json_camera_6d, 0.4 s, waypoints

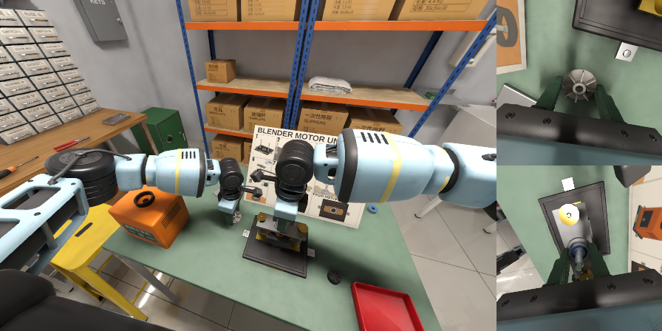R 94 154 459, 1 77 64, 30 -61 73, 31. L -54 182 611, -1 77 64, -30 61 -73, 55. Base. Head 12 40. Camera 1345, 0 -77 -64
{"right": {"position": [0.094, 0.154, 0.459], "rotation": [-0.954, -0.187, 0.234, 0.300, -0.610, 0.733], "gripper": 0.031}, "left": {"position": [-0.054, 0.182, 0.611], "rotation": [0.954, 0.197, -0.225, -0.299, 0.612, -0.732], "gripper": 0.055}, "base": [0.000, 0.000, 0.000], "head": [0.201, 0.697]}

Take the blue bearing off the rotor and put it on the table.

{"right": {"position": [0.094, 0.120, 0.431], "rotation": [-0.956, -0.188, 0.226, 0.294, -0.616, 0.731], "gripper": 0.000}, "left": {"position": [-0.054, 0.181, 0.610], "rotation": [0.953, 0.199, -0.230, -0.304, 0.611, -0.731], "gripper": 0.075}, "base": [-0.001, 0.000, 0.000], "head": [0.201, 0.697]}
